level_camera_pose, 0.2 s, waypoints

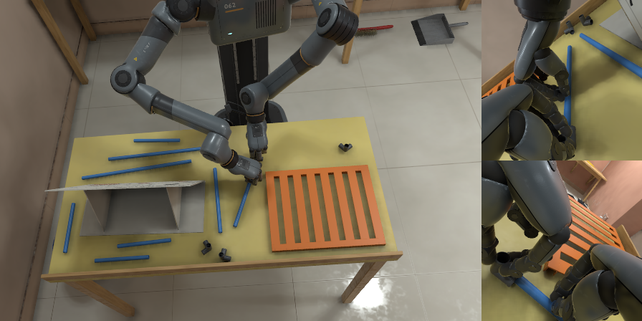R -41 1244 656, 2 100 0, 98 -1 -22, 0, tips 16 41 123, 24 51 125, 6 49 123, -13 41 61. L -29 1234 747, -1 100 2, -14 -2 99, 7, tips 17 -35 124, 24 -58 124, 6 -60 124, -14 -42 56. Base. Camera 2051, -5 86 50, 100 6 0
R490811414502600500598499478000t500500500i500500500m500500500r500500500 L493809437499600502486498599007t500500500i500500500m500500500r500500500 B500500500

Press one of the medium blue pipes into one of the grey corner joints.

Rt502511496i499493497m500496498r500500499 L493809437498600502486498599000t503481494i499511496m500507498r500500501
